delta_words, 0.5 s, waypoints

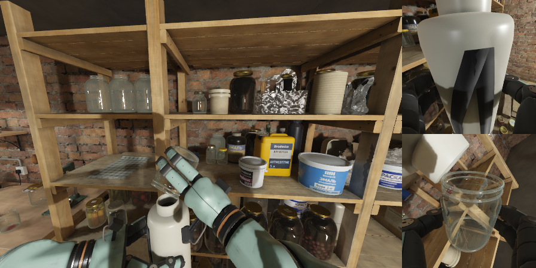R -63 158 350, -59 -21 78, -45 -72 -53, 78, tips 0 -50 176, 15 49 178, -15 52 177. L -88 363 317, 88 24 42, 43 0 -90, 100, tips 0 63 177, 15 -60 178, -15 -59 178. Camera 392, 0 18 98, 100 0 0

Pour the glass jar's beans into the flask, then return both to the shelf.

R left 8 up 3 near 9 tipaway 7 tipright 5 close 15t500524496i500483498m500481498 L left 1 up 2 near 1 close 15t500476499i500519499m500520499
